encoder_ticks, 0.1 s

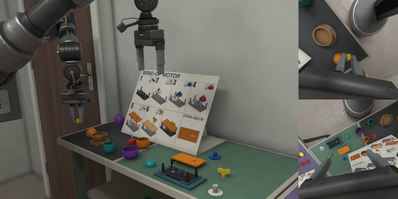R joints 133 34 -119 98 -84 34 147, 515 -303 1129, 0 0 -100, 0 100 0, 110. L joints 106 10 -116 127 -62 0 -107, 385 101 889, 0 0 -100, -77 64 0, 18. Torso joints 706. Camera 1 -1177 1271, 48 84 -23, 86 -51 -6
3564,2437,695,3163,1097,2435,3716,110,3255,2167,728,3489,1338,2046,826,18,706

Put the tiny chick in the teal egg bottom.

3564,2437,696,3164,1097,2435,3718,110,3257,2074,750,3389,1343,2092,833,15,706
